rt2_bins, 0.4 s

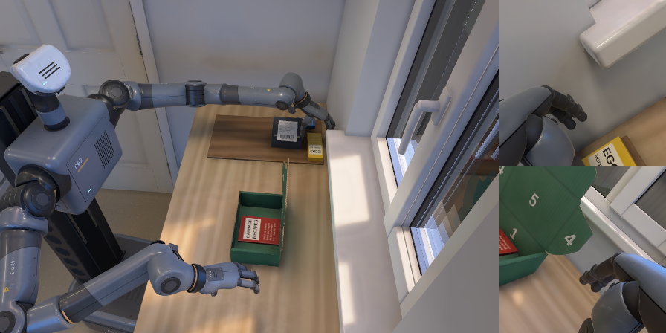R 621 -235 959, 22 11 -97, 86 45 25, 94, tips 17 -8 123, 29 101 125, 6 102 124, -18 102 121. L 758 422 942, 4 -7 -100, -98 -19 -3, 79, tips 17 1 123, 28 -94 125, 6 -95 125, -17 -95 121. Base. Camera 766 -642 1896, -16 65 -74, 97 24 0

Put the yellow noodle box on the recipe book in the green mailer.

0 128 128 128 128 128 128 7 128 128 128 128 128 128 128 128 128 128 128 128 129 127 102 129 129 127 45 128 128 128 128 128 128 128 128 128 128 128 128 128 128 128
